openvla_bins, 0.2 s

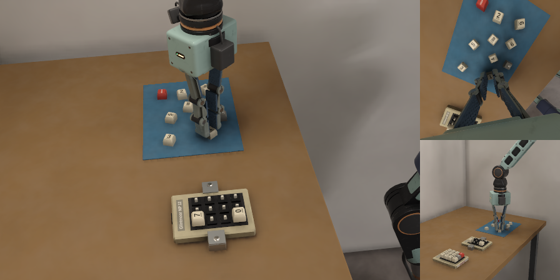R -4 -32 897, 5 76 65, 68 -50 53, 15. Base. Camera 590, -4 -76 -65

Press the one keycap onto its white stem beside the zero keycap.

128 128 128 128 128 128 22 128 128 128
